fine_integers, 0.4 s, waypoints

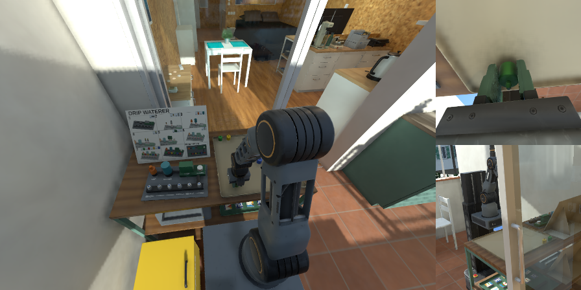R 362 19 36, 1 0 -100, 5 -100 0, 27. Base. Head -7 47. Camera 20 157 693, 68 -8 -73, -12 -99 0
36210,1908,3622,31370,781,153,2691,0,0,0,-1234,8194

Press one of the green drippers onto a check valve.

37044,15407,8319,31467,154,118,0,-6,2,-1,-1231,8195
